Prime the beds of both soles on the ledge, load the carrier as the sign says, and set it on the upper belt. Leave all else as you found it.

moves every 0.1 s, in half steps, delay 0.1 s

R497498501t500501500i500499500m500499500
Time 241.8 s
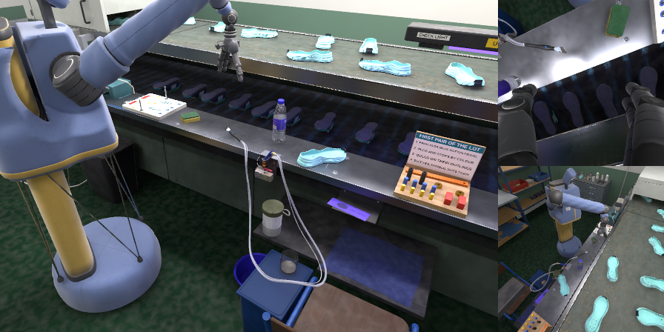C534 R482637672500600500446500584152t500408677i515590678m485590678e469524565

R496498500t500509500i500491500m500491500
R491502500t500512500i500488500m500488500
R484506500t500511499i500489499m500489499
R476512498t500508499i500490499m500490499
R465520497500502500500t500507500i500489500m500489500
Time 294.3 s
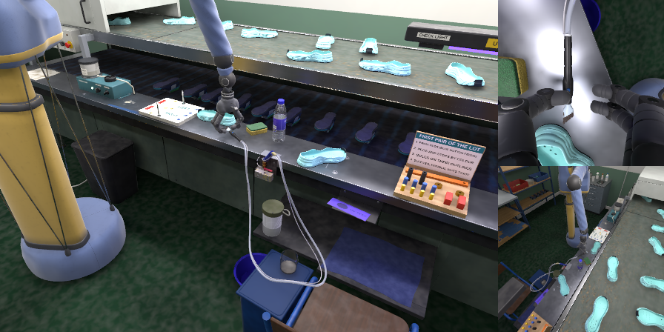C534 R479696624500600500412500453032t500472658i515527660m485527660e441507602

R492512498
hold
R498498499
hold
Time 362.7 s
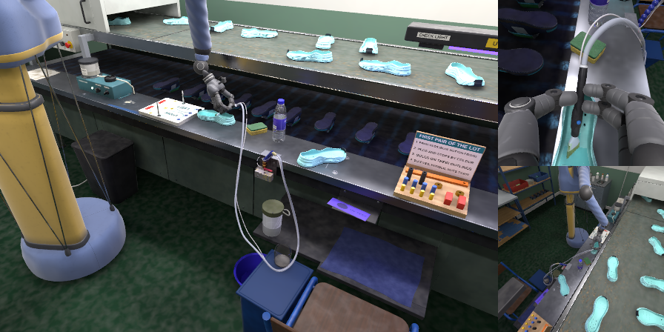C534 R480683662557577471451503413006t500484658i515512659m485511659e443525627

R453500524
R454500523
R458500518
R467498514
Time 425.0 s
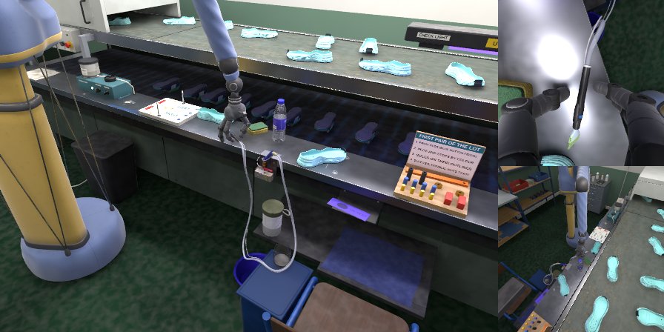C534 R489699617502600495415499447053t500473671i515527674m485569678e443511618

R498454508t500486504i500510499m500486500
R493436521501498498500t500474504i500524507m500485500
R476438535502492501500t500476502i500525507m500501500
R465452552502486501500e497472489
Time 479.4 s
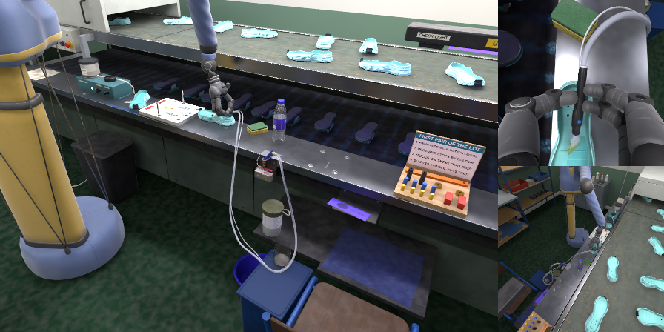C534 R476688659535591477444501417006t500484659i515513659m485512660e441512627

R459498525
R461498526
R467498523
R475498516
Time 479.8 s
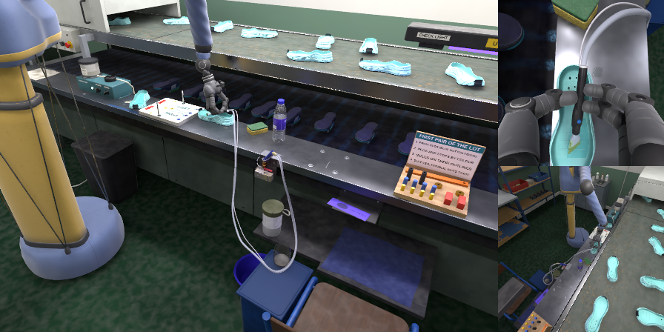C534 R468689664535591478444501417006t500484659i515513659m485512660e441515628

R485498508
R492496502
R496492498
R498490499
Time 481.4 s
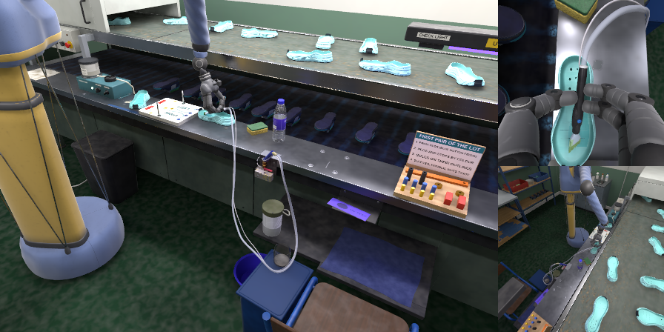C534 R465688666535591477444501417006t500484659i515513659m485512660e441516629

R498492499498500499500
R499484497496500495500
R500478496492498489500
R501472494484498482500
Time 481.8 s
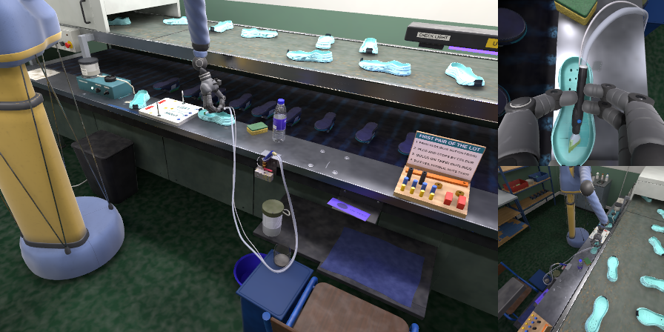C534 R465687666536590476443501418006t500484659i515513659m485512660e441516629

R502470492480498478500
R502472492480498478500
R501480494484498482500
R499490497491498488500
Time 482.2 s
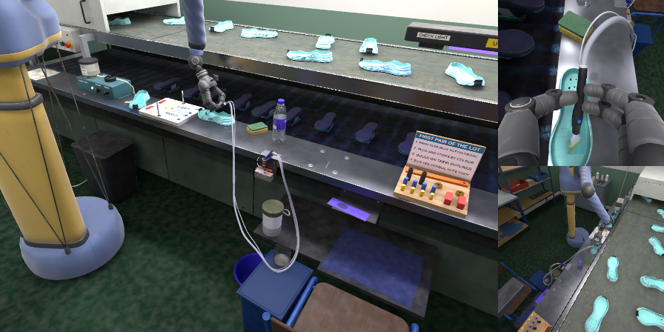C534 R466681665548581467444498417006t500484659i515513659m485512660e441522632

hold
R497496496497500496500
hold
hold
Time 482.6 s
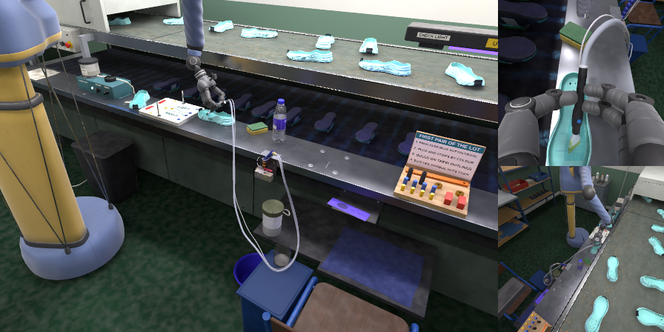C534 R467680664552577464445498417006t500484659i515513659m485512660e440525633

hold
hold
R498502495
R497506489
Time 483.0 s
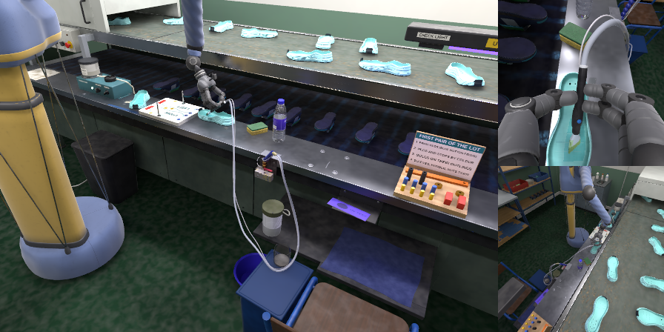C534 R467680664552577463445498417006t500484659i515513659m485512660e440526633

R496508491
R496506495
R486504501
R473500508
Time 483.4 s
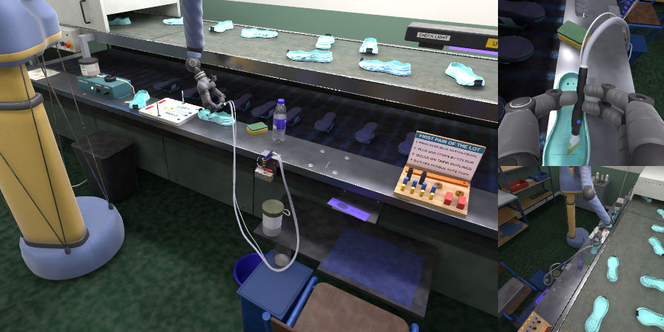C534 R467682663552577463445498417006t500484659i515513660m485512660e440527634

R467496511t500518488m500487493
R469494511
R480494507
hold
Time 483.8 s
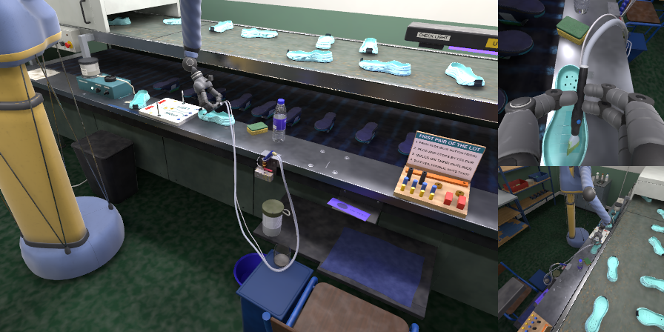C534 R461682665552577464445498417006t500484659i515513660m485512659e440529635

R496494500
R498492499
R510492494
R522494489
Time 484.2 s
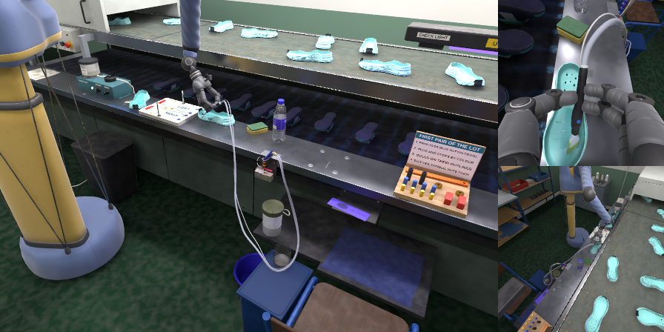C534 R460681665552577463445498417006t500484659i515513660m485512660e440529635

R528496486
R526498487
R514502492
R503506495
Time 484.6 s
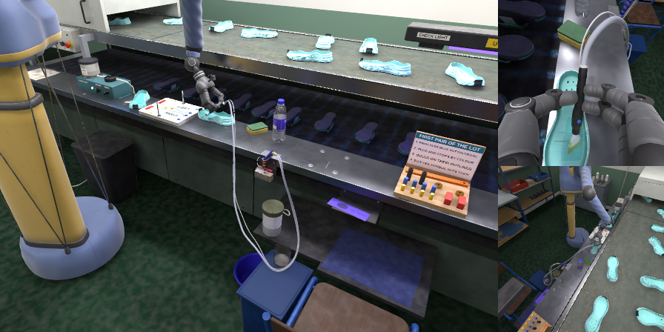C534 R466681663552577463445498417006t500484659i515513660m485512660e440527634

hold
hold
hold
hold
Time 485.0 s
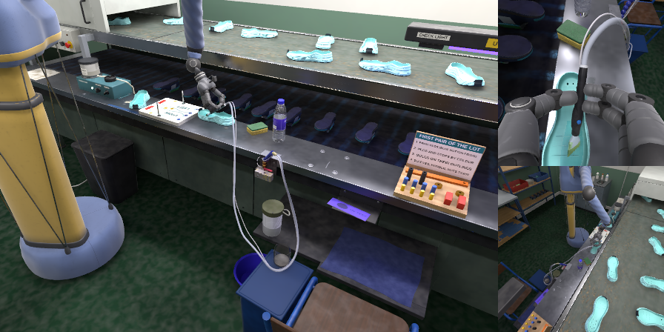C534 R467682663552577463445498417006t500484659i515513660m485512659e440527633

hold
R485496506
R474494511
R467492511
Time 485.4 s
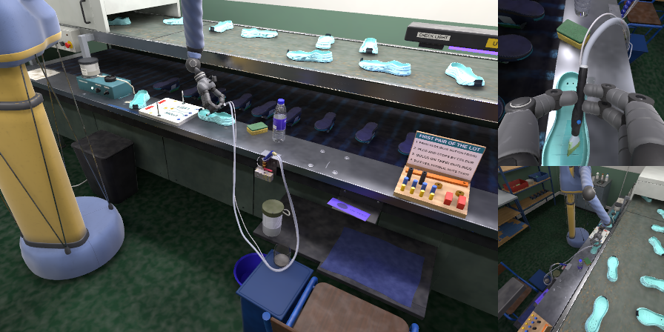C534 R466682663552577464445498417006t500484659i515513660m485512659e440527634

R469492511e499512515
R480494507
hold
R493496501
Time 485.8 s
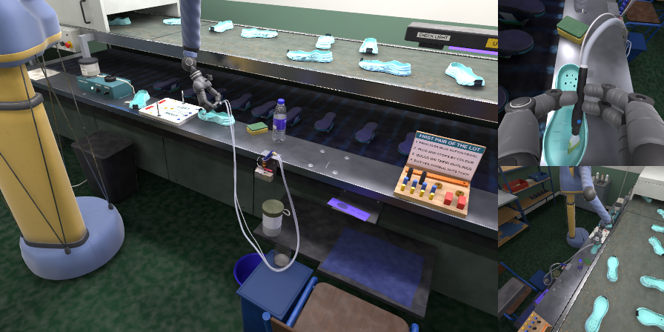C534 R461682665552577464445498417006t500484659i515513660m485512659e440528635

R498494499
R509494496
R519496490
R526498485
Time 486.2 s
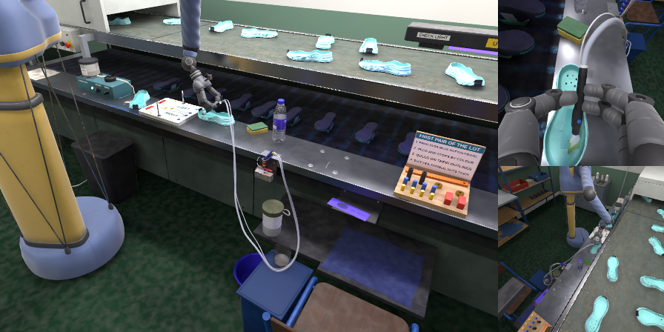C534 R461681665552577463445498417006t500484659i515513660m485512660e440528635

R526498487
R515500490
R502502496
R486500504
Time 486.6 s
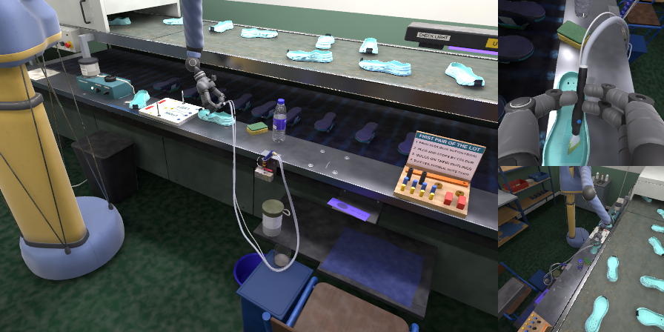C534 R466682663552577463445498417006t500484659i515513660m485512660e440526634

R475496509
R468496512
R469494511m500488494
R480494507
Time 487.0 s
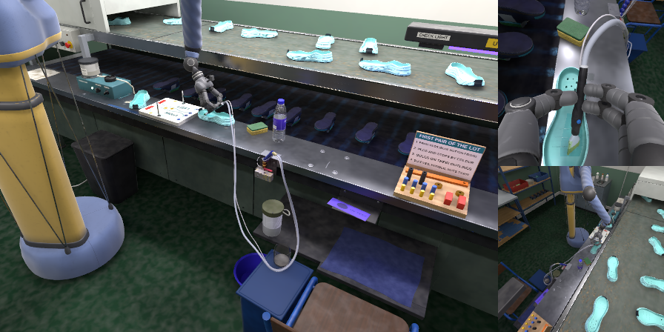C534 R462682664552577464445498417006t500484659i515513660m485512659e440528635

hold
R496496500
R499494497
R508494493
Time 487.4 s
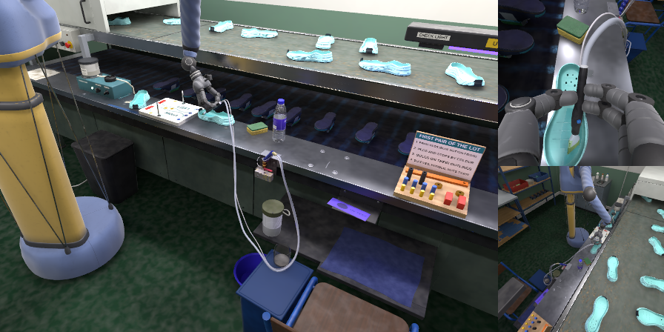C534 R460682665552577463444498417006t500484659i515513660m485512660e440528635

R520496488
R526498487
R526498487
R515500492
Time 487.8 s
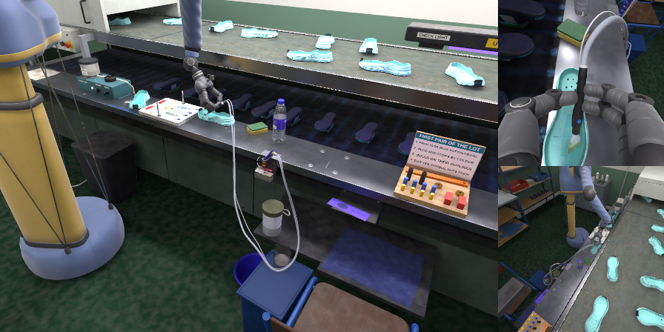C534 R464681664552577463445498417006t500484659i515513660m485512660e440527635

R502502496
R486500504
R475498509
R468496512
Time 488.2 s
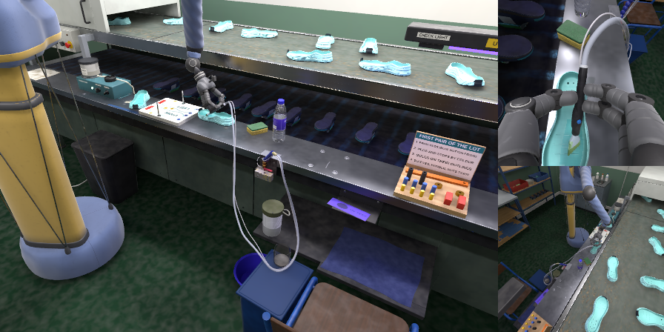C534 R465682663552577463445498417006t500484659i515513660m485512660e440527634

R469494511
R478494506
hold
R496496498
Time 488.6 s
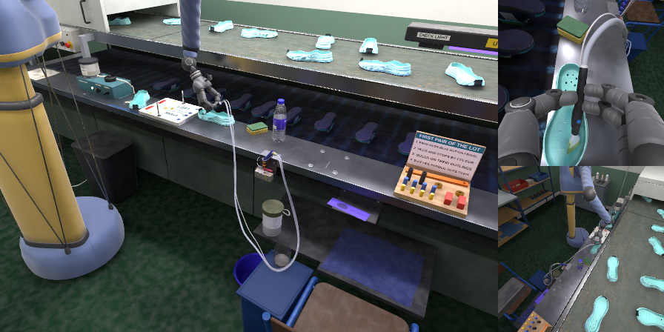C534 R460682665552577464445498417006t500484659i515513660m485512660e440528635

R498494499
hold
hold
hold
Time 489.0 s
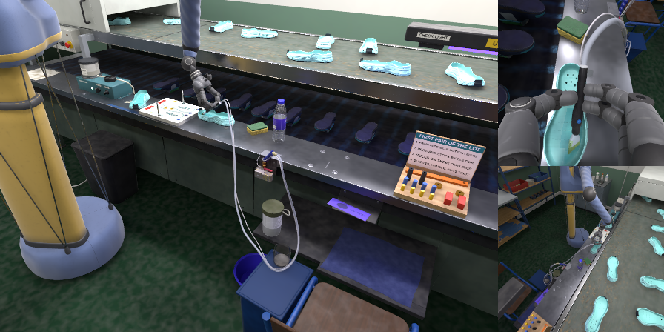C534 R460681666552577463444498417006t500484659i515513660m485512660e440528635

R505492496498498499500
R515488494
R534488487500498500500
R553492481500496500500
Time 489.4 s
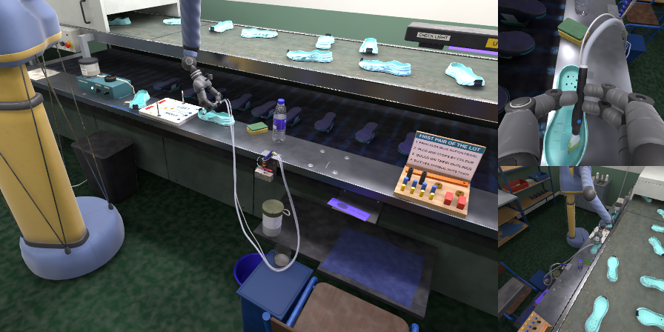C534 R462680665552577463445497416006t500484659i515513660m485512660e440527635

R562494479501494498500
R559494480
R551494482500496500500
R541494488
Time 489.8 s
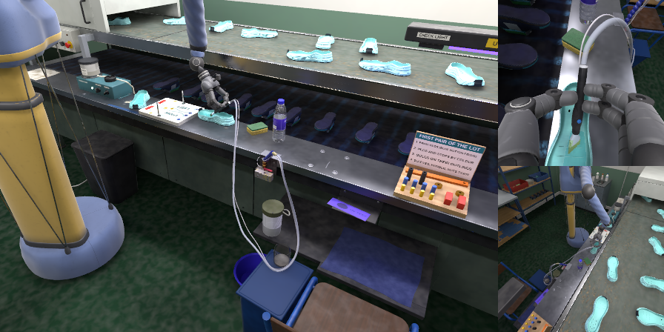C534 R474680661553577465447498415006t500484659i515513660m485512660e441522632

R525496491
R512500495503498499500
hold
R499498497
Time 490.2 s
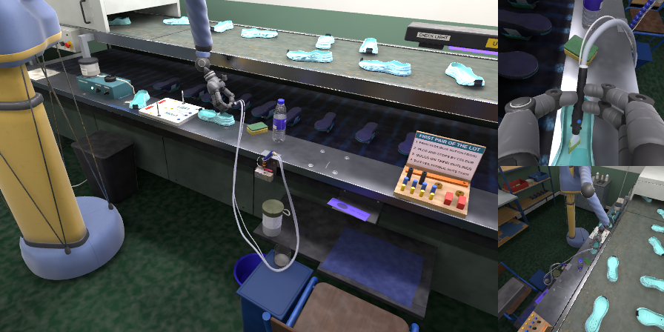C534 R481680659554577466448498414006t500484659i515513660m485512660e441520631

hold
hold
hold
R495500502
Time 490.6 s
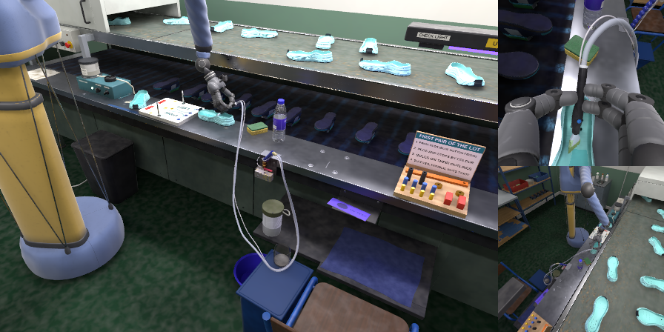C534 R481680659554577466449498414006t500484659i515513659m485512660e441520630

R492502502
R495502502
R495502502
R485502510
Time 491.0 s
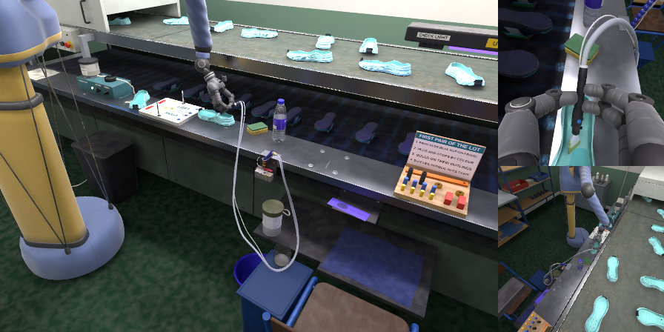C534 R480681660554577466449498414006t500484659i515513660m485512660e441521631

R473500520
R461500529
R455498533
R451498532
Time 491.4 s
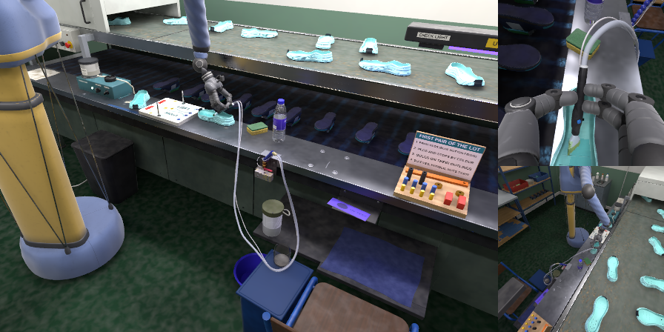C534 R476682664554577466449498414006t500484659i515513660m485512660e440524632

R448496529
R452494522
R461494513
R477496505
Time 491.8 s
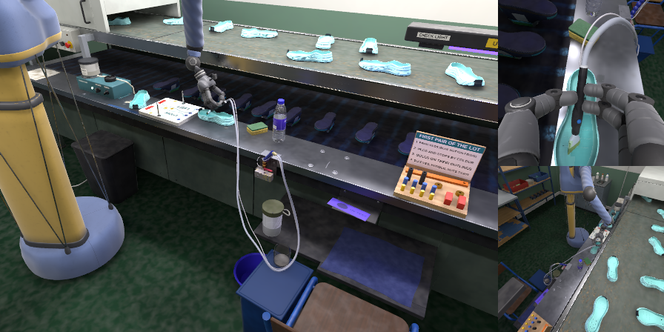C534 R466682670554577467449499414006t500484659i515513660m485512660e440528635

hold
R493496501
R497494501
R506494497
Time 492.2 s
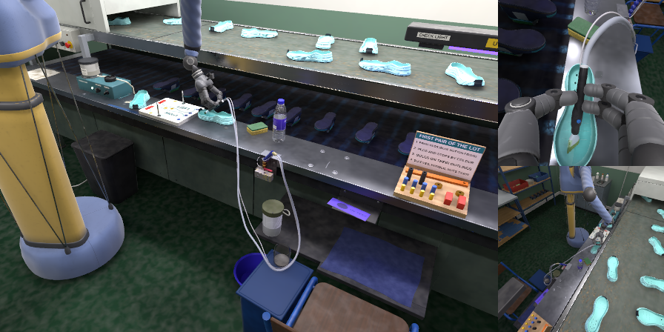C534 R463681671554577466448499414006t500484659i515513660m485512660e440529636

R519496490
R538496480
R553498470
R559496459
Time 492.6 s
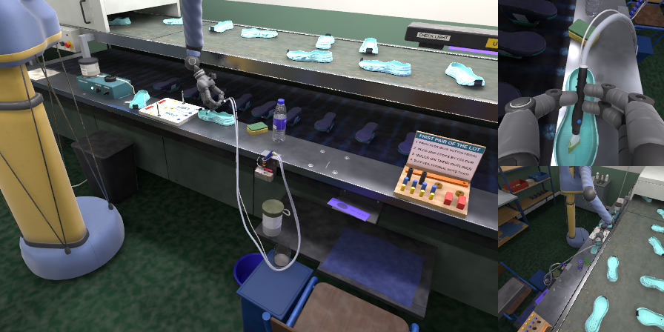C534 R467681669554577466449498414006t500484659i515513659m485512660e440528635

R553494456
R540492465
R521494477
R510498490
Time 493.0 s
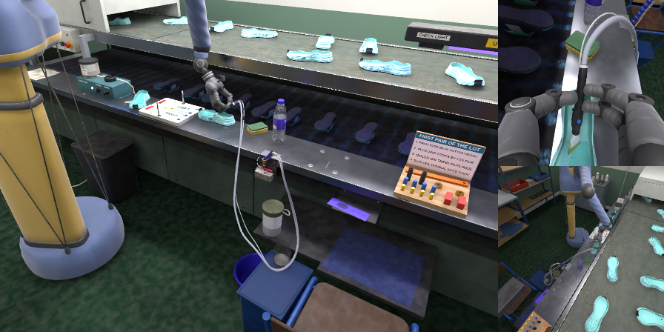C534 R479681661554577466449498414006t500484659i515513660m485512660e441522631

R502502496
hold
hold
R496498498
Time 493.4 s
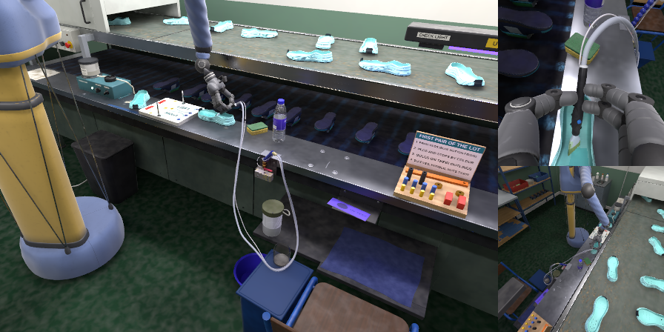C534 R480681660554577466449498414006t500484659i515513660m485512660e441521631

hold
hold
Rt500518487i500484489m500488495
hold
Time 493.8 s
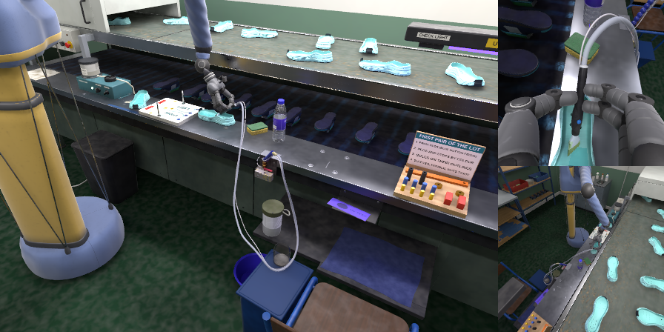C534 R480682660554577466449498414006t500484659i515513660m485512660e441521631

hold
R486496508
R473498520498500499500
R463498530
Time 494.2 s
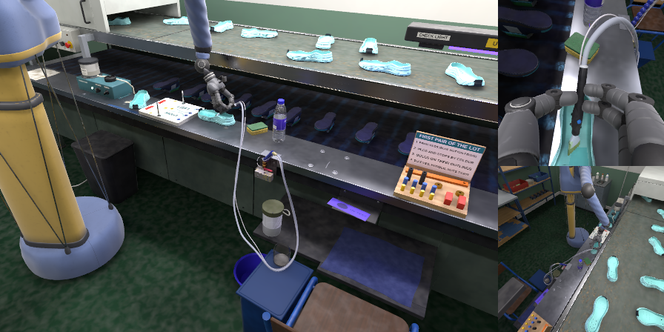C534 R479682660554577466449498414006t500484658i515513659m485512660e441521631

R456498535
R450498534
R449498527
R456494519
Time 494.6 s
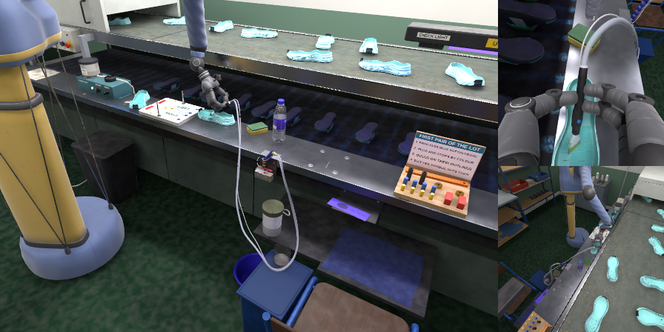C534 R471682667554577466449498414006t500484658i515513659m485512660e440526634

R458494514
R474494506
hold
hold
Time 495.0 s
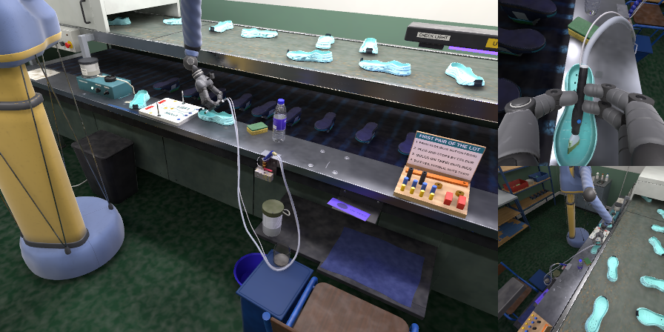C534 R463681671554577466448498414006t500484658i515513659m485512660e440530636

R499496497
R507494495
R518496492
R538496480
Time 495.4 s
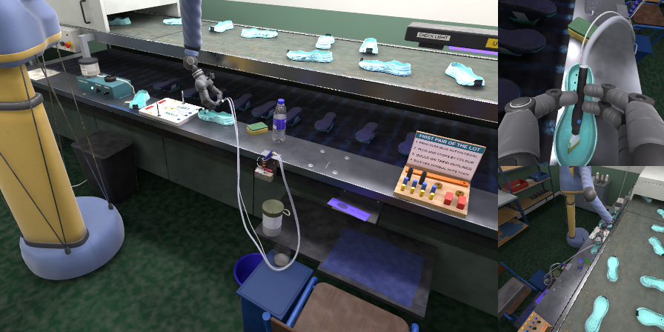C534 R464681671554577466448498414006t500484658i515513659m485512660e440529636

R553498470
R559496459
R553494456
R540492465
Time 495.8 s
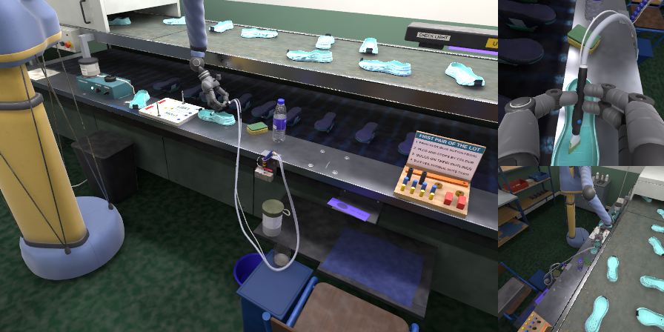C534 R474681665554577465448497414006t500484658i515513659m485512660e440525633

R524494477
R511498488
R499502497
R485502508
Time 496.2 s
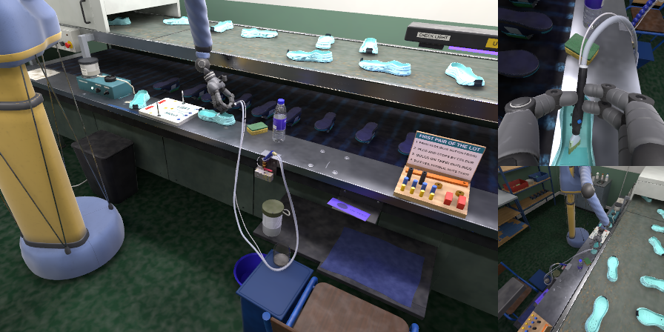C534 R480681660554577466449498414006t500484658i515513659m485512660e441521631

R473500520
R461500529
R454500534
R449498536
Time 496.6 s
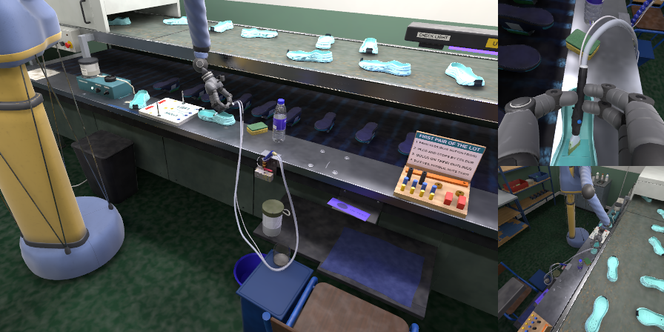C534 R476682663554577466448498414006t500484658i515513659m485512660e440524632

R446498532
R451496523
R458494514
R474494506
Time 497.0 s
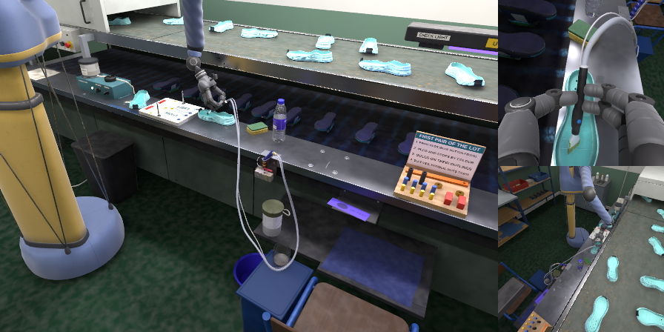C534 R466682670554577466448498414006t500484658i515513659m485512660e440529635

hold
R495496502
R497494501
R505494498
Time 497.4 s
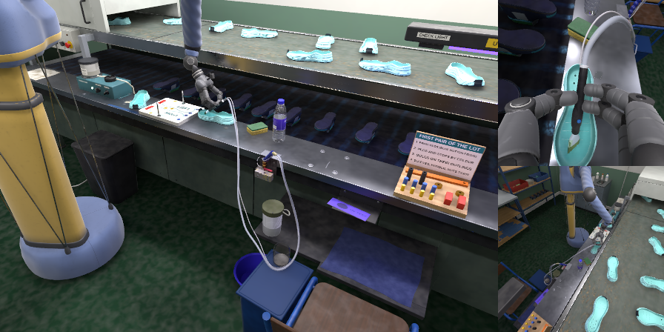C534 R464681671554577466448498414006t500484658i515513659m485512660e440530636

R518496492
R536498479
R553498470
R558496461
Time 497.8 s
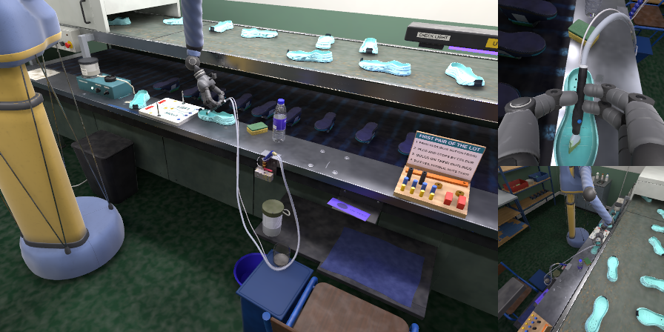C534 R468681669554577466448498414006t500484658i515513659m485512660e440528635

R553494456
R539492462
R524494477
R510498490
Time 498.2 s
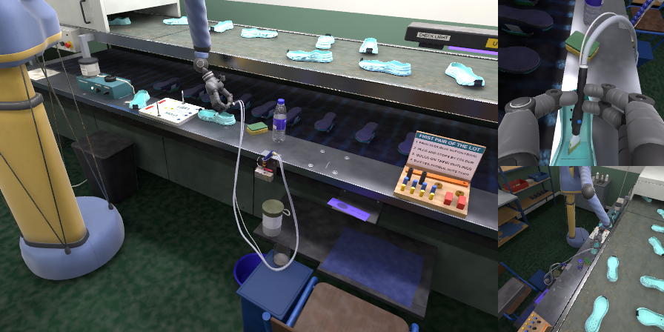C534 R479681661554577466448498414006t500484658i515513659m485512660e441522632

R499502497
R486502508
R473500520
R459500530
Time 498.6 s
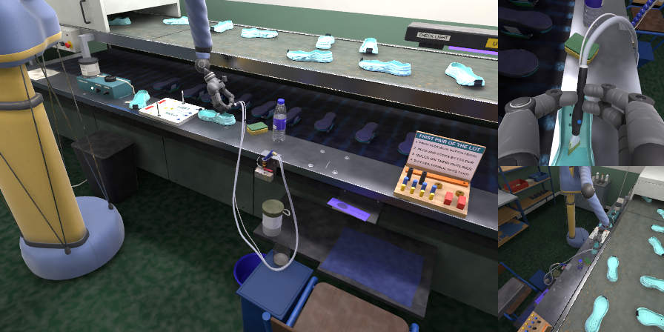C534 R480681660554577466448498414006t500484658i515513659m485512660e441522631

R453500536
R449498536
R447498530
R452496522
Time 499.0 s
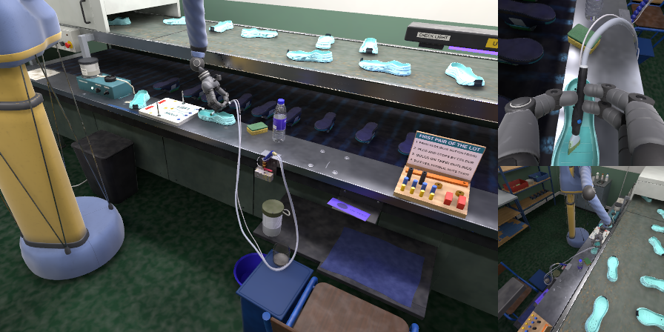C534 R471682667554577466449498414006t500484658i515513659m485512660e440526634

R458494514e497520519
R474494506
hold
R494496499
